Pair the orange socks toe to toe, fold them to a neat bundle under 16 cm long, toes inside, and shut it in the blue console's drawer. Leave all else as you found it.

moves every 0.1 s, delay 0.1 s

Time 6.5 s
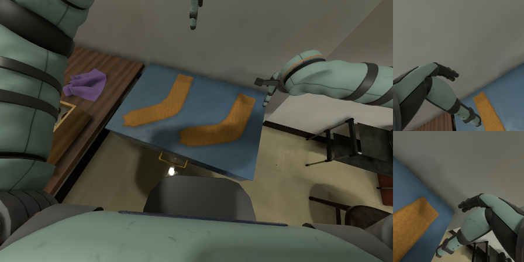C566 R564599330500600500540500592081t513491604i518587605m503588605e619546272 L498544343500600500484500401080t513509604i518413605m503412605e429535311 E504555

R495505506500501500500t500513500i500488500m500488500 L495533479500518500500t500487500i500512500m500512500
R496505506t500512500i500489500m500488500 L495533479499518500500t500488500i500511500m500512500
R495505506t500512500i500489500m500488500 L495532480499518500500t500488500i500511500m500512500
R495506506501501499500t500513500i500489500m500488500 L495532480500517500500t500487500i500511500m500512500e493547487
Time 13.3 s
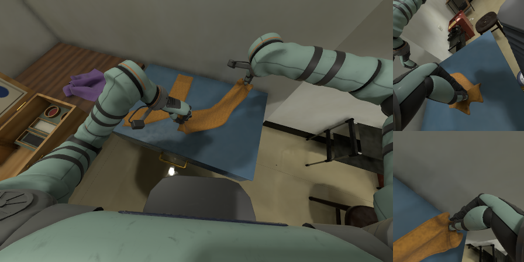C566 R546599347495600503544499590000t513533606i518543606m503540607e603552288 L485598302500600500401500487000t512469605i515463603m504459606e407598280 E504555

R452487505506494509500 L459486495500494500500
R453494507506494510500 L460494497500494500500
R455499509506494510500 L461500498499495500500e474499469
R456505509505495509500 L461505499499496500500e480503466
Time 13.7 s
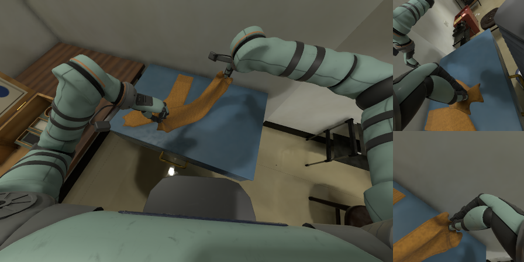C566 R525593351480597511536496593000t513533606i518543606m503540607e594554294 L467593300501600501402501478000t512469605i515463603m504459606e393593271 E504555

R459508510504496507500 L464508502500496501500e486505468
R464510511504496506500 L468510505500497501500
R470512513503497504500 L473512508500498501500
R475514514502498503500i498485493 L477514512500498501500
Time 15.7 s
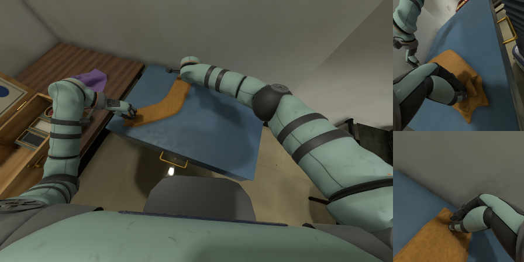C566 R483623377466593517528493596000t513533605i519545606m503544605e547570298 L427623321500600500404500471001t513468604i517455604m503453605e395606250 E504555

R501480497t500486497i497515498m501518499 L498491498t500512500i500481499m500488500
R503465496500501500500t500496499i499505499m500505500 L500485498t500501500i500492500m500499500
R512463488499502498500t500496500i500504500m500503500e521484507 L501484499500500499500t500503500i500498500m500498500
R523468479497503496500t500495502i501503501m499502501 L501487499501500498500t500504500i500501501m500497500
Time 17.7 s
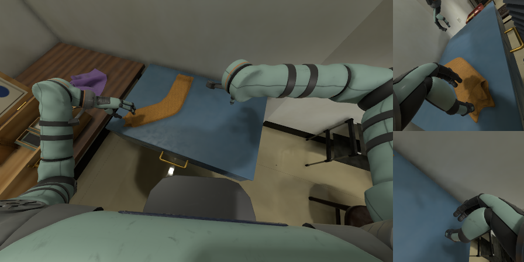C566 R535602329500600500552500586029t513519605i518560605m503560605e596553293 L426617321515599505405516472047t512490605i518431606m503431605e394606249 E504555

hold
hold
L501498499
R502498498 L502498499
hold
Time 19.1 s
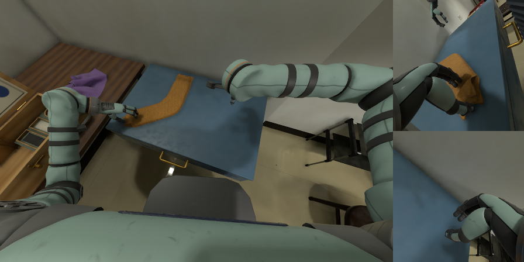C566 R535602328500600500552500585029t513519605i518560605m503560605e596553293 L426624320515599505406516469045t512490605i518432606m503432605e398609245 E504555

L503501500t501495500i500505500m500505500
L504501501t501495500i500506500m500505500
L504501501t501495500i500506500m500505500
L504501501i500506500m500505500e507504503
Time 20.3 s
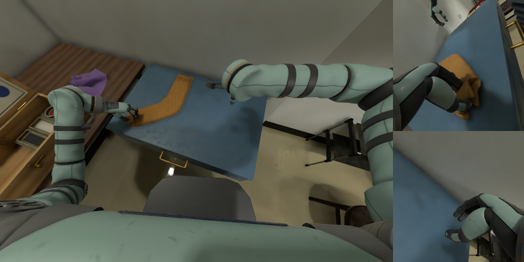C566 R535602329500600500552500585029t513519605i518560605m503560605e596553294 L429624321514599505406515469019t512484605i518453606m503450606e400610247 E504555

L505503501t500491499i500508498m500506499
L504503501t501491499m500506499
L504503500t501490499m500506499
L504502501m500505500
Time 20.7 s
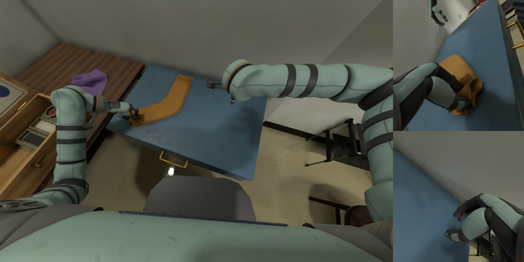C566 R535602329500600500552500585029t513519605i518560605m503560605e596553294 L430624321514599505406515469006t512478605i518460605m503457605e400611248 E504555

L503502500t501492499m500504500
L503500500500500500500t501492499
L506489503499498504500
L510476507497495507500i499504498m501502499e491489519
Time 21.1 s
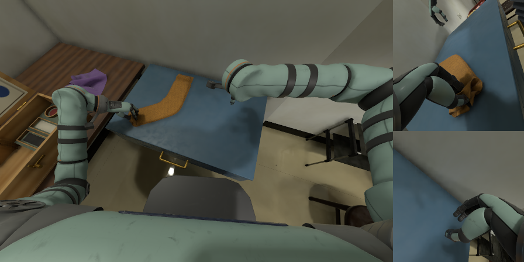C566 R535602329500600500552500585029t513519605i518560605m503560605e596553293 L432624322513599504406514468001t512474605i518460605m503461605e401611248 E504555

L515465511496493508500t502487497i498508497m501505498e489483528
L518461514497491508500t502481493i498512494m501507496e489478534
L521462516498489505500t502480493i498512494e494479534
L525466519499488502500e502483534
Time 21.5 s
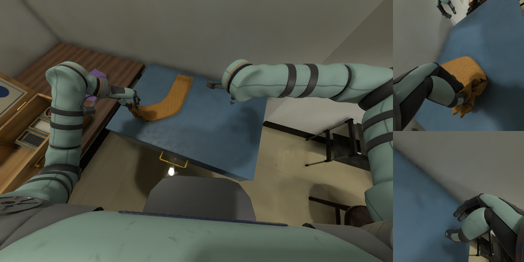C566 R535602328500600500552500585029t513519605i518560605m503560605e596553293 L438609327501600500410501457000t512473605i517460605m502461606e396604259 E504555

L528472522500486500500e510488533
L530478524501484500500e516491532
L531485525501483500500e522495529
L532493526501483499500
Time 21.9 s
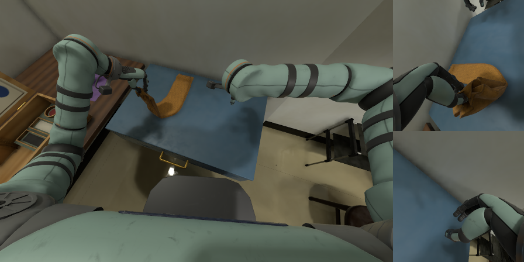C566 R535602328500600500552500585029t513519605i518560605m503560605e596553293 L450598338499600500422499438000t512472605i518460605m502461605e399597273 E504555

L532502526501484499500
L532510525500484500500
L530519523500484500500
L527526521501486500500
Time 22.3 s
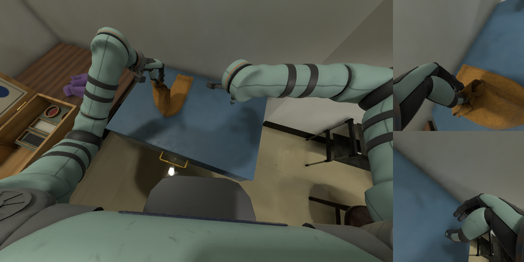C566 R535602328500600500552500585029t513519605i518560605m503560605e596553293 L464601349500600499440499420000t511472605i518460605m502461605e411597283 E504555

L523530518501488500500
L518532514501490500500
L512529509501493500500e518511494
L509522506501496500500m502506497
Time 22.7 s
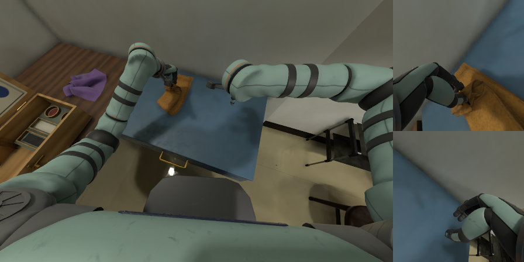C566 R535602328500600500552500585029t513519605i518560605m503560605e595553293 L473614357500600499454499411000t511472605i518460605m502461605e422601284 E504555

L506512506501498500500t503486495i499507497m502502498
L504505507t502491498i500499499m501497499
L504501508t502501499i500488501m500487500
L504499508t501496500i500493501m500493500
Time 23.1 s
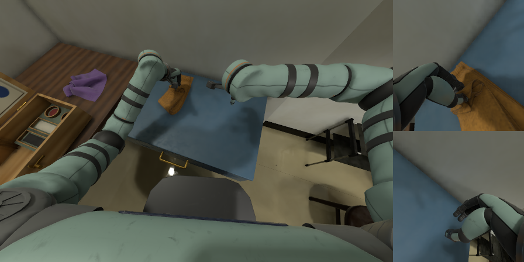C566 R535602328500600500552500585029t513519605i518560605m503560605e596553293 L476619361500600500457500410000t511471605i518458605m503458605e426602284 E504555

L504499507t501503500i500488500m500488500
L504496506t501501500i500495500m500496500
L502481501t500507500i500492500m500492500
L497467493501500499500t500502500i500499500m500499500
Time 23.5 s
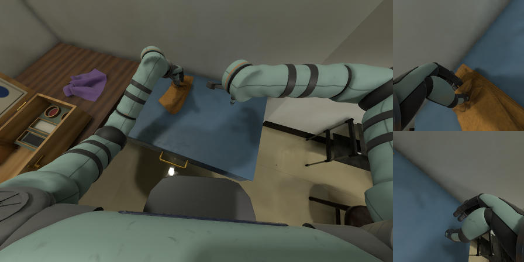C566 R535602328500600500552500585029t513519605i518560605m503560605e596553293 L478618364500600500457500410012t513472604i518447605m503448605e428600286 E504555

L490470478503501498500t500507500i500495500m500494500
L484481463504503498500t500508500i500493500m500493500
L481490455505504498500t500508500
L480496454505504497500
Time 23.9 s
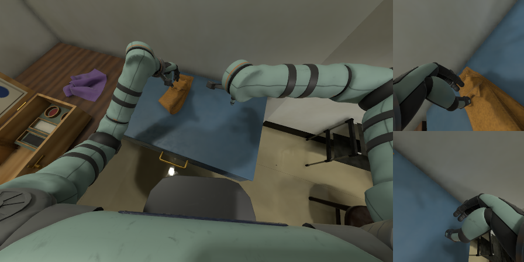C566 R535602328500600500552500586029t513519605i518560605m503560605e595553293 L473608353503600505454506411026t513479604i518441605m503441605e423602283 E504555

L481502456504504497500
L483508460503503498500
L489517474502502499500e490514466
L496523489
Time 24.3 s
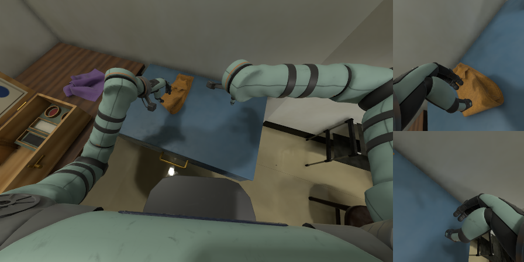C566 R535602328500600500552500585029t513519605i518560605m503560605e596553293 L466610336507599512450514414032t512483604i518438605m503438605e412609266 E504555

L500515497
L500504499
hold
hold
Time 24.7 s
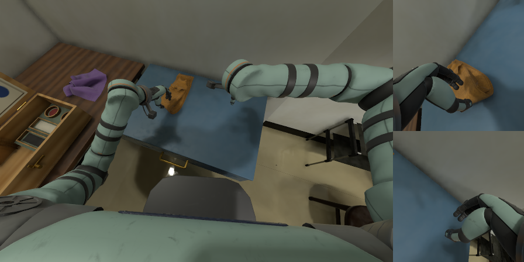C566 R535602328500600500552500585029t513519605i518560605m503560605e596553293 L465615335507599512450514415032t512483604i518438605m503438605e411612260 E504555

hold
hold
L506499513505499498500
L512499528509497495500
L514499533510497494500
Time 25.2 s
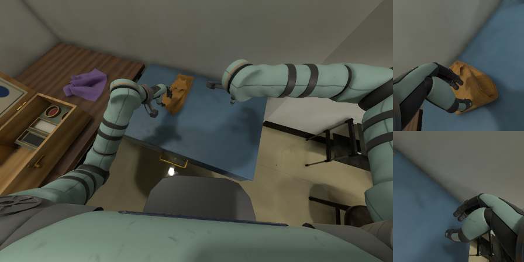C566 R535602328500600500552500585029t513519605i518560605m503560605e596553293 L466616337508599515451517415032t512483604i518438605m503438605e413613260 E504555

L513500532510498495500
L511502527508498496500
L509504523507499497500
L509504520506500497500
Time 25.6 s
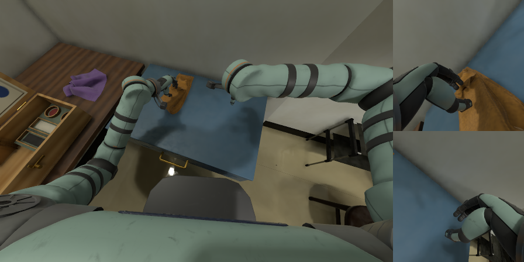C566 R535602328500600500552500585029t513519605i518560605m503560605e596553293 L472617353515595528456532416032t512483604i518438605m503438605e418613264 E504555

L508503519504500498500
L507502517
L507499516
L507498515
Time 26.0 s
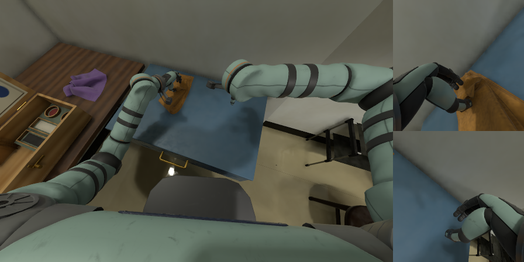C566 R535602328500600500552500585029t513519605i518560605m503560605e596553293 L475619360517593532457537418032t512483604i518438605m503438605e422612268 E504555

L507498515
L507496515
L506495515
L506493515
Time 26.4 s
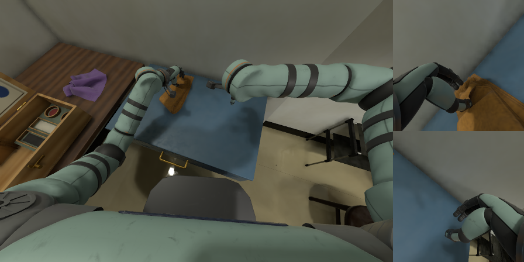C566 R535602328500600500552500585029t513519605i518560605m503560605e596553293 L479618369517593533457537418032t512483604i518438605m503438605e425609274 E504555

L505490513
L501483503497500502500
L497479491494500503500
L491484475493501504500
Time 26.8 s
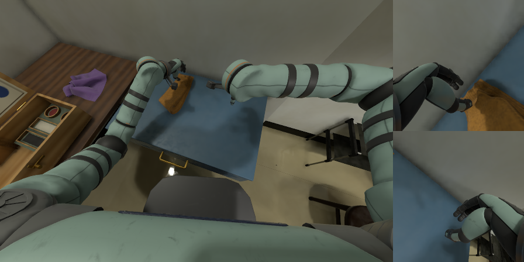C566 R535602328500600500552500585029t513519605i518560605m503560605e595553293 L480613372515594529456533417032t512483604i518438605m503438605e427605280 E504555

L485492462493502504500
L482499456493502504500e486511479
L482503454493502503500
L483506456494502503500
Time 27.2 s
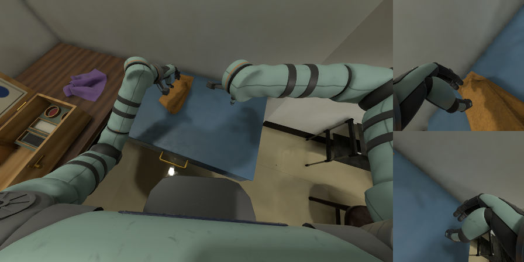C566 R535602328500600500552500585029t513519605i518560605m503560605e596553293 L473611356511597520453522415032t512483604i518438605m503438605e423608275 E504555

L484508460495501503500
L486509465496501502500
L489508471497501501500
L493504482498501501500
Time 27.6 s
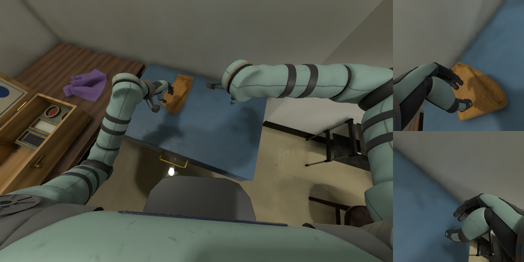C566 R535603328500600500552500585029t513519605i518560605m503560605e596553293 L467615339508599514450516415032t512483604i518438605m503438605e415612264 E504555

hold
L500499499
hold
hold
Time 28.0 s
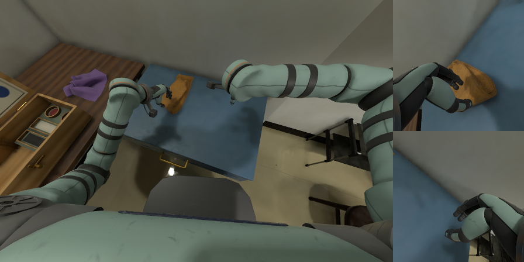C566 R535603329500600500552500585029t513519605i518560605m503560605e596553293 L465616336507599512450514415032t512483604i518438605m503438605e413613260 E504555

hold
L500508499
L500517499
L500518499
L500514499t500497500i500503500m500503500
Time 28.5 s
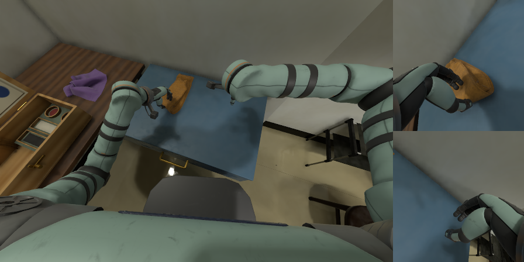C566 R535603328500600500552500585029t513519605i518560605m503560605e596553293 L465619337507599512450514415032t512483604i518438605m503438605e413614258 E504555

L501508500t500494500i500506500m500505500
L502502501m500505500
L501500502t500495500i500506500m500505500
L501501502t500496500i500506500m500505500
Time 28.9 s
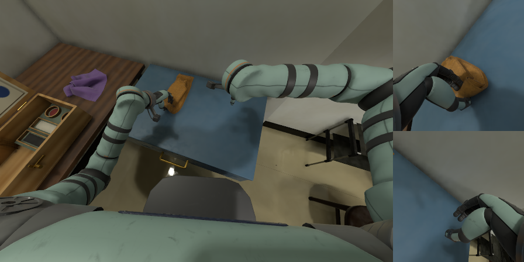C566 R535603329500600500552500585029t513519605i518560605m503560605e596553293 L466624337507599513450515415024t513479604i518442606m503442605e413614257 E504555

L501501502t500496500i500506500m500505500
L501501502t500496500i500507500m500505500
L501501502t500496500i500507499m500505500
L501501502t500495500i500507499m500505500
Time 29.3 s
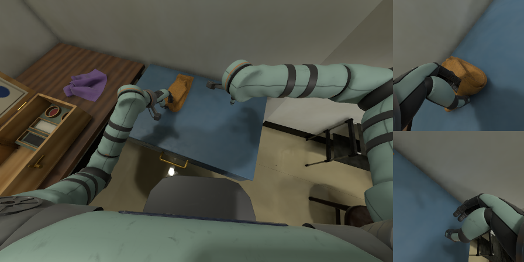C566 R535603329500600500552500585029t513519605i518560605m503560605e595553293 L466624339507599513450515415015t513475605i518447606m503447605e414614258 E504555

L501502502t500495500i500507499m500505500
L501502501t500494500i500506500m500505500
L501502501t500493499m500505500
L501503502t500498499i500501499m500505500
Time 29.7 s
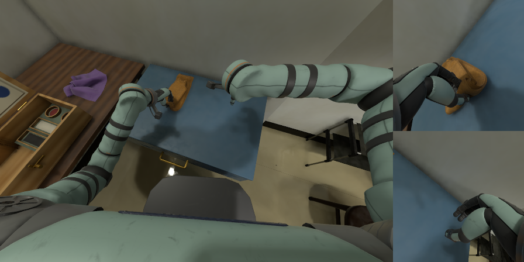C566 R535603329500600500552500585029t513519605i518560605m503560605e595553293 L467624340507599513450515415008t513473605i518453606m503452605e415614259 E504555

Lm500506500
L501501501498499501500t500491498i500505499m501501500
L503490506494499503500t500484496i499509498m501502498
L505477512490498505500t501479493i499512496m501504497e514487537
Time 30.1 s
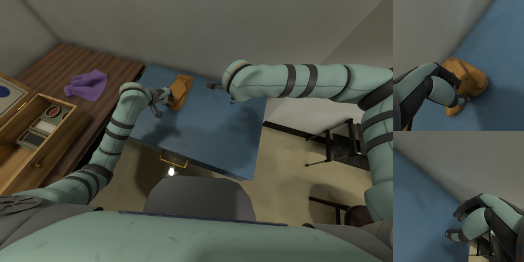C566 R535603329500600500552500585029t513519605i518560605m503560605e595553294 L467624341507599512450514414006t513474605i518454605m503455606e415614261 E504555

L507468519492497505500t501479492i498513494e518482543
L509465523495497503500
L511470527498496502500m500505498
L513477531499495501500
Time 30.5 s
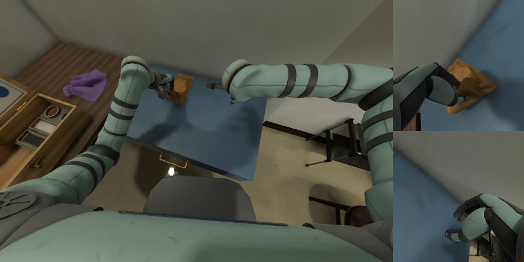C566 R535603328500600500552500585029t513519605i518560605m503560605e596553293 L470612348501600500453501412003t512471605i515455606m504455605e422607277 E504555

L514487534500494500500
L514497536501494500500
L513510533501495500500
L511519528501496500500
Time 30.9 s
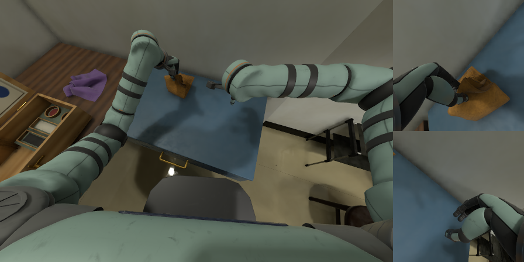C566 R535602328500600500552500585029t513519605i518560605m503560605e595553293 L476607363500600499460499408003t511471605i514455605m503455605e430598289 E504555

L508521520502497500500
L505519513502498500500
L503513508t503485495i503509497m500502499
L502505506501499499500t502492498i503502499m500499500
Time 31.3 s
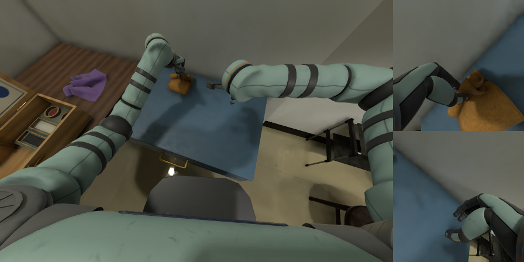C566 R535602328500600500552500585029t513519605i518560605m503560605e595553293 L480616373499600499465499406003t511471605i514455605m503455605e434595292 E504555

L502500505t502503499i502492499m500491500
L502499505t501498500i501497500m500497500
L502498504t501504499i501492499m500493499
L501495502t501509500i502489499m500492500
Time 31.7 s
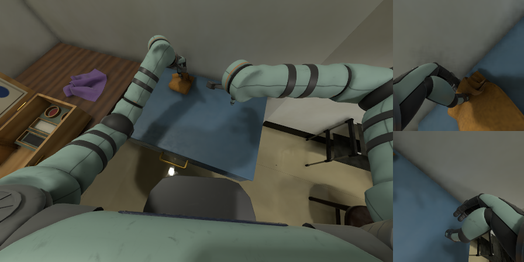C566 R535602328500600500552500585029t513519605i518560605m503560605e596553293 L481617376500600500466500406009t512472605i517451605m503449605e436593294 E504555

L499480498500502500500t500511499i501490499m500493500
L498466494501506501500t500503500i500499500m500499500
L497473492502516501500t500502500i499499501m500498500
L497488492503527501500m500498500
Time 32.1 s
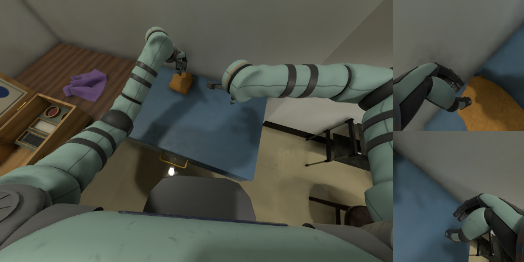C566 R535602328500600500552500585029t513519605i518560605m503560605e595553293 L481610376500600500462500408025t513480604i518441605m503443605e436591295 E504555

L497496493503532502500i500498500
L496498493503532502500t500501500i500498500m500498500
L497498492503532501500t500501500
L497498492504532501500
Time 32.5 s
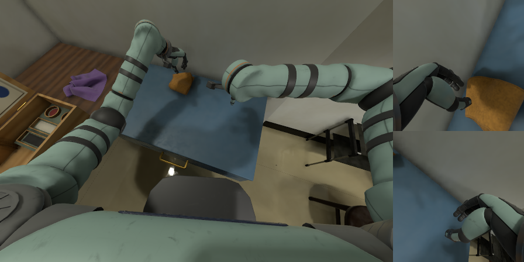C566 R535602328500600500552500585029t513519605i518560605m503560605e596553293 L480607373498600506425502434026t513480604i518441605m503441605e430589296 E504555

L497497493504532502500t500501500
L497497493503532502500t500501500i500499500m500499500
L497498492503531501500
L497497492503532501500t500501500
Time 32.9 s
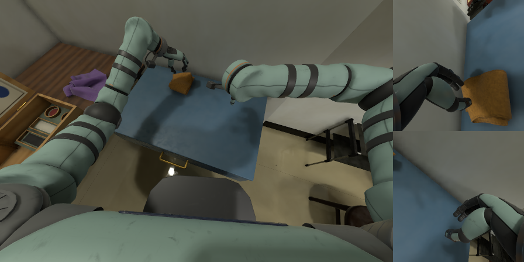C566 R535602328500600500552500585029t513519605i518560605m503560605e596553293 L479607370500599512403503477027t513481604i518440605m503440605e429585299 E504555

L496497492504532502500t500501500e512485511
L497497493504529502500e513486510
L499498495502518501500
hold
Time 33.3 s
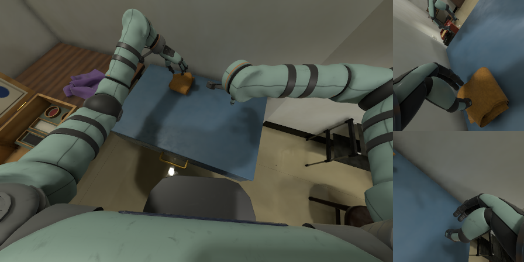C566 R535603328500600500552500585029t513519605i518560605m503560605e596553293 L477606368505599516403501525029t513481604i518440605m503440605e432580302 E504555

hold
hold
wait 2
L499499499
hold
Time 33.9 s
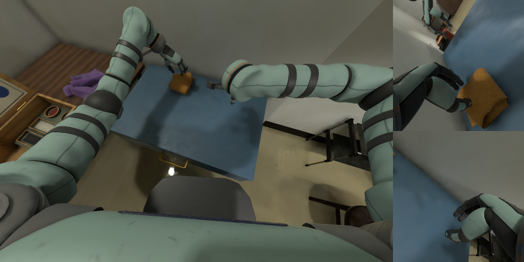C566 R535602328500600500552500585029t513519605i518560605m503560605e596553293 L477606367506598516404500529029t513481604i518440605m503440605e432579303 E504555

L499498498
hold
hold
Li500499500
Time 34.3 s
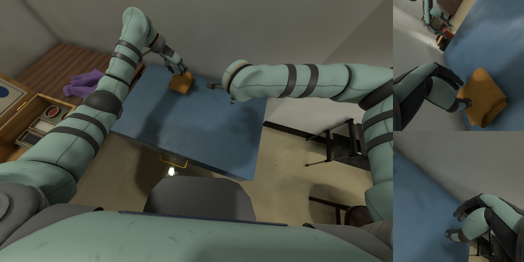C566 R535602328500600500552500585029t513519605i518560605m503560605e596553293 L477606367505599516404500529029t513481604i518440605m503440605e432579302 E504555

Lt500506501i500492500m500497500
Lt500522500i500475497m500483499
Lt499537494i500461491m500466495
Lt499540488i500463488m500460490
Lt500532484i500472486m500466487
